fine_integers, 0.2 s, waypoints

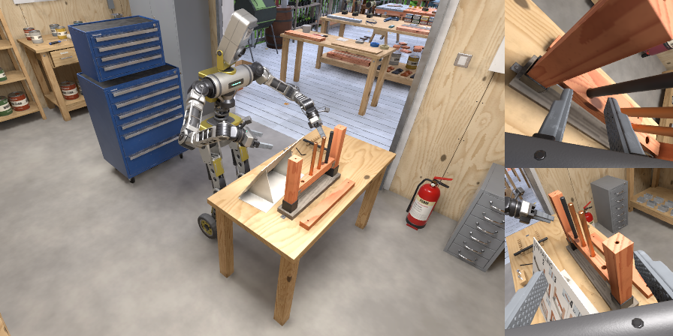R 546 -255 1145, 39 83 -40, 91 -42 0, 100. L 581 232 971, 73 -14 -67, 28 -83 48, 38. Base. Camera 1294 -1167 1860, -54 60 -59, 73 68 2
54645,-25528,114531,-18803,-11989,-12263,9992,58129,23154,97101,25075,6492,10317,3759,0,0,0

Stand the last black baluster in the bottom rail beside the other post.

54643,-25536,114526,-18812,-11990,-12265,9992,55303,26159,94880,22370,9561,9863,3759,-11,-1,0
